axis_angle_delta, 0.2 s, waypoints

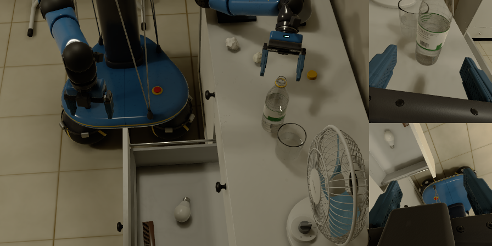R 680 -28 944, 0 0 -100, -19 -98 0, 94. L 576 520 935, 90 -24 -37, -26 -97 0, 94. Camera 1577 177 2143, -57 3 -82, 7 100 -1

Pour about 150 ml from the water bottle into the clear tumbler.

done
